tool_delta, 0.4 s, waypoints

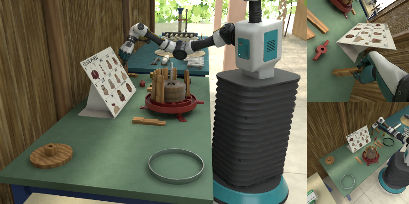R -182 424 1778, -34 94 5, -16 0 -99, 0, tips 15 35 124, 16 55 125, 6 44 67, -9 40 59, -21 39 53. Base. Camera 560, 0 36 93, 100 0 0

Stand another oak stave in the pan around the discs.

R488500467500500500501t501511497i502489496m500501496r500500499l500501499 B500500500
